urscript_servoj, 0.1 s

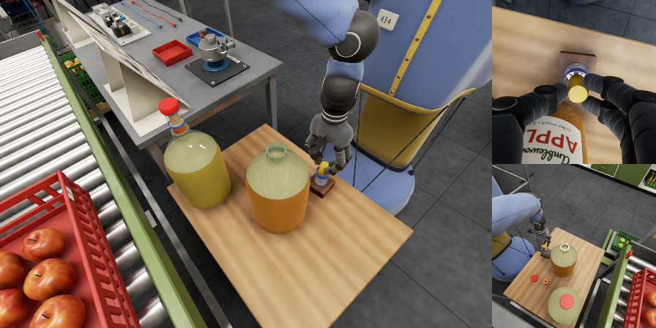R joints 116 10 -114 127 -60 9 105, 513 74 130, 0 0 -100, -17 99 0, 16, tips 0 -18 177, 15 20 178, -15 21 178. Torso joints 457. Camera 913 325 708, -30 -55 -78, -79 60 -12
servoj([2.0240, 0.1710, -1.9882, 2.2182, -1.0443, 0.1600, 1.8254])
rq_move(228)
set_thumb([0.000, -0.018, 0.177])
set_index([0.015, 0.020, 0.178])
set_middle([-0.015, 0.021, 0.178])
set_torso([0.457])

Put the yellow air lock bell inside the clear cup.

servoj([2.0123, 0.1679, -1.9951, 2.2169, -1.0430, 0.1443, 1.8245])
rq_move(253)
set_thumb([0.000, -0.016, 0.176])
set_index([0.015, 0.017, 0.177])
set_middle([-0.015, 0.019, 0.177])
